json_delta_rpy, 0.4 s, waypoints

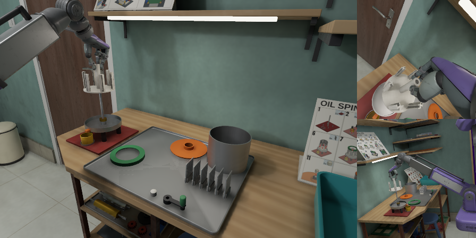R 723 61 328, -2 3 -100, 98 21 -1, 13, tips 14 33 121, 23 62 122, 5 61 122, -8 28 64, -17 31 57. Base. Camera 193 -738 484, 75 53 -39, 59 -81 3

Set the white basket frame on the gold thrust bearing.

{"arm": {"position": {"x": -0.8, "y": 0.0, "z": -7.9}, "rotation": {"roll": -0.5, "pitch": -0.5, "yaw": -2.2}, "grip": 0.00, "thumb": {"thumb_x": 1.3, "thumb_y": 19.8, "thumb_z": -7.9}, "index": {"index_x": -1.5, "index_y": -10.0, "index_z": -2.9}, "middle": {"middle_x": 0.1, "middle_y": -10.3, "middle_z": -4.9}, "ring": {"ring_x": -0.2, "ring_y": -0.2, "ring_z": -1.0}, "little": {"little_x": 0.7, "little_y": -0.1, "little_z": 1.4}}, "base": {"forward": 0.0, "left": 0.2, "turn_left": 0.0}}
